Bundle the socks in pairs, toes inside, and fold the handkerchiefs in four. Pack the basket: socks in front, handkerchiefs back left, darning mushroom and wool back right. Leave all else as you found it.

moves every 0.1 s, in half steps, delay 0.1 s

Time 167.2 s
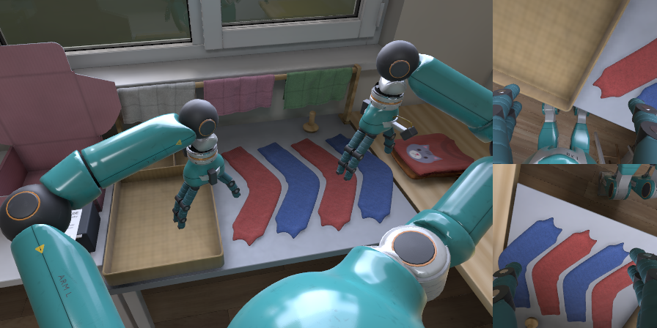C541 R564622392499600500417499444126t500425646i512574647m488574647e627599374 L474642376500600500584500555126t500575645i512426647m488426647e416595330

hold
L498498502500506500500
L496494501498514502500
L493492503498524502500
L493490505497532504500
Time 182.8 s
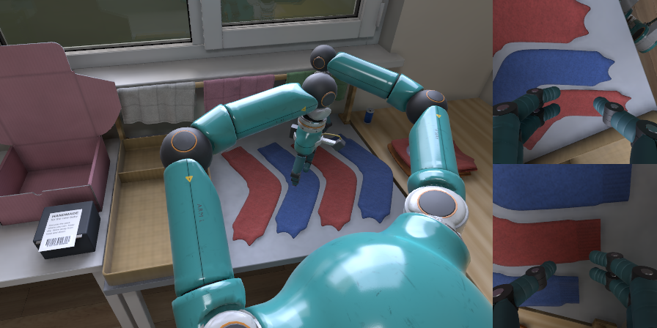C541 R548655471500600500444500583037t500470644i512524645m488524645e608611429 L530642403494600503460501408037t500530644i512476645m488476645e469594365

R495518503 L550530492497496495500i500495501m500495501
R495518503i500506501m500506501 L550530492499496494500
R495520503 L548532494499496494500
R495520503 L543534495497498495500
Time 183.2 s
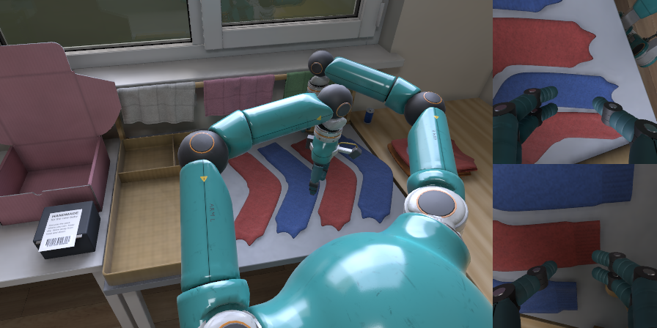C541 R547659472500600500444500583043t500469645i512529646m488529646e608613429 L541648401497600501463500407043t500531645i512471646m488471646e476598368

R495520503 L539540494499498496500e525516508
R495520503 L535546496
R495518503 L529550495
R497518504 L525550496
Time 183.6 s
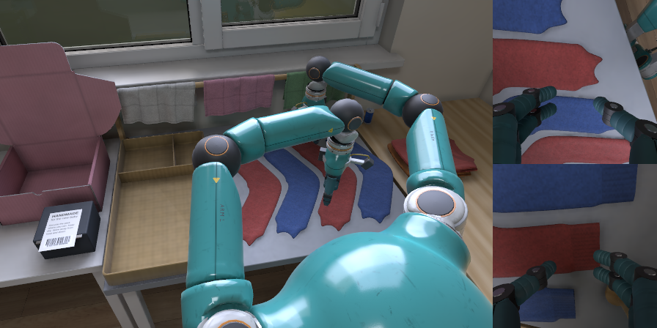C541 R546663473500600500444500583045t500469645i512530647m488530647e607615430 L550657400500600500465500406044t500531645i512470646m488470646e481602369

R497516504 L519544497
R498512502 L514532498500500500500
R498506500 L509516497
hold
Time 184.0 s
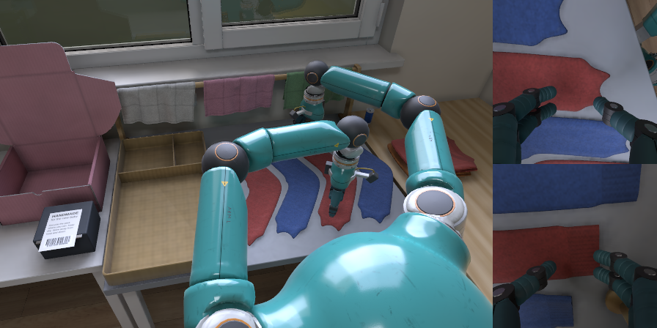C541 R546667474500600500444500583045t500469645i512530647m488530647e606616430 L555666399500600500465500406044t500531645i512470646m488470646e485607371

R500500500
hold
R500502500 L500502502
R503514492 L501516504
R504526487 L505526505
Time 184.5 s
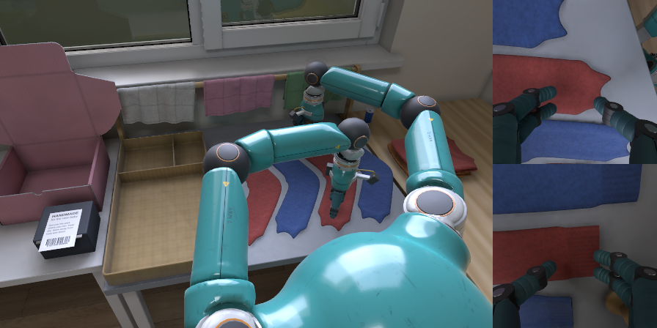C541 R545667474500600500444500583045t500469645i512530647m488530647e606616430 L555667399500600500465500406044t500531645i512470646m488470646e485607371

R504520490 L505520505
R501506496
L500500500
hold
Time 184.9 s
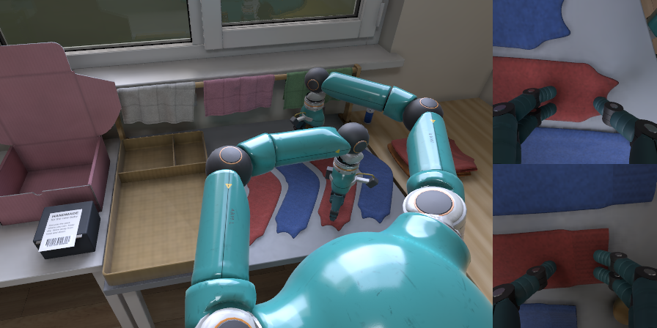C541 R546671472500600500444500583045t500469645i512530647m488530647e608617430 L556671400500600500465500406044t500531645i512470646m488470646e486610371

hold
R500502500 L500502500
R500506500 L500504500
R500508500 L500506500
R500506500 L500508500
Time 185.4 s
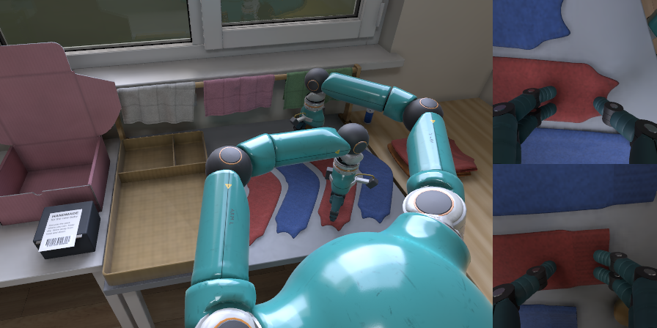C541 R546672472500600500444500583045t500469645i512530647m488530647e608618430 L556671400500600500465500406044t500531645i512470646m488470646e486610371

R500506500 L500508500
R500506500 L500506500
R500508500 L500506500
L500506500
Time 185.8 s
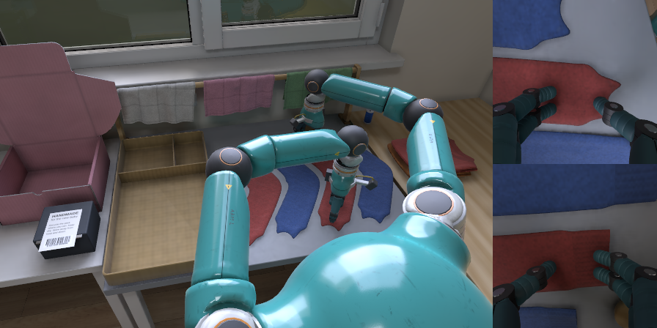C541 R546672472500600500444500583045t500469645i512530646m488530647e609618430 L556673400500600500465500406044t500531645i512470646m488470646e486611372

L500506500
L500508500
Li500499501
L500506500m500499501
hold
R500508500i500501501
Rt500500501 Li500498501m500498501
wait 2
Rt500504499i500497500m500498500 Lt500497500i500502500m500502500
R500508500t500511497i500492498m500492498 L500506500t500491498i500507498m500507498
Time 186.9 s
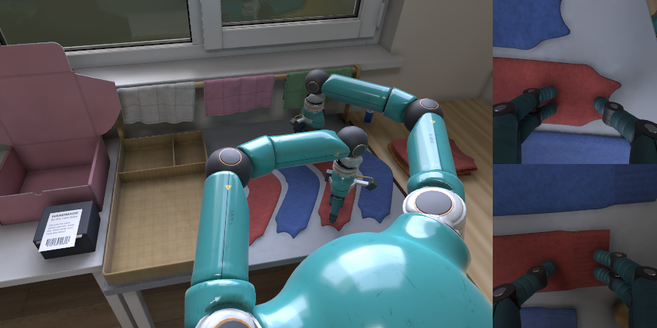C541 R546672472500600500445500583045t500469646i512530647m488530646e609618430 L556673400500600501465501406044t500531645i512470647m488470647e486611372

Rt500516495i500487497m500487497 Lt500484496i500512497m500512497
Rm500489498 Lt500486496i500512497m500512497
Rt500512497i500490498m500490498 Lt500487496i500512498m500512498
Rt500504500i500495500m500495500 L500504500t500494499i500507499m500507499
